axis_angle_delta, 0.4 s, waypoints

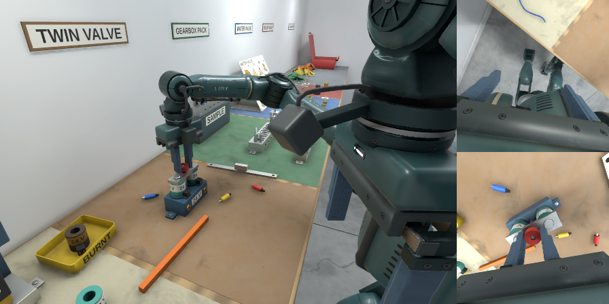R 511 -272 118, -1 0 -100, -64 -77 1, 26. L 256 133 258, 0 0 -100, 0 -100 0, 110. Base. Camera 377 313 453, 2 -89 -45, -100 -3 0

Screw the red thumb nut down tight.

right position: 0.0 0.0 0.0; rotation: -0.16 -0.12 -0.98 0.2; gripper: 1.7
left position: 0.0 0.0 0.0
base: 0.0 0.0 0.0
